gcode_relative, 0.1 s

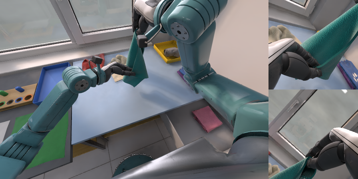R 556 -164 1042, 58 4 -82, 81 6 58, 0, tips 14 37 126, 21 53 126, 3 50 126. L 505 -125 888, -28 -89 -36, -95 20 24, 0, tips 16 -39 126, 22 -53 126, 4 -51 126. Base. Head -20 54. Camera 203 -25 1204, 55 -20 -81, -34 -94 0

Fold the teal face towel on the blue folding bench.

T1 G91 G1 X-1.6 Y0.3 Z-0.8 A0.3 B0.7 C0.0 S0.0
T2 G91 G1 X-0.9 Y4.7 Z0.8 A1.6 B-0.8 C0.0 S0.0
